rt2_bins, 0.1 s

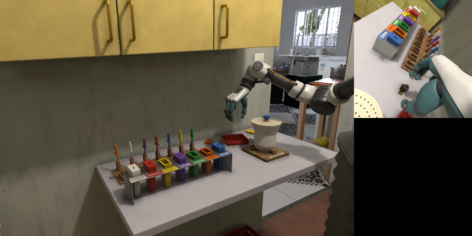R 499 -409 175, 1 2 -100, 66 75 2, 51, tips 15 13 124, 24 80 125, 6 79 125, -10 40 66, -22 38 59. Base. Camera 333 747 517, 36 -89 -28, -93 -36 -3

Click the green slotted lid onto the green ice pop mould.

0 122 111 122 129 127 121 119 128 128 128 128 128 128 128 128 128 128 128 128 128 128 128 128 128 128
